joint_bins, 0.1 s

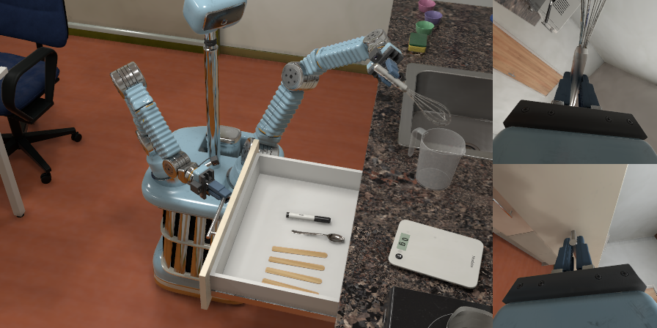R joints -39 20 1 132 -27 -46 93, 418 181 37, 47 88 0, 0 0 100, 12. L joints 18 -15 -34 51 52 58 -110, 288 608 463, 97 21 13, -23 55 80, 19. Torso joints 248. Camera 1761 588 1374, -73 -19 -65, -25 97 1

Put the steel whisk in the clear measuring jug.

128 128 128 128 128 128 128 0 126 128 127 129 130 126 125 0 128
